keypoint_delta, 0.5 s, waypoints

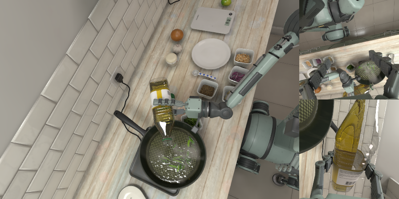R -108 678 247, -99 2 14, -1 -100 7, 76. L 245 553 72, 0 100 0, -39 0 -92, 116. Camera 882, -20 91 38, 98 21 0

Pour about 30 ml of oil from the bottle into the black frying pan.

R501499500500496500500505500 L501500500
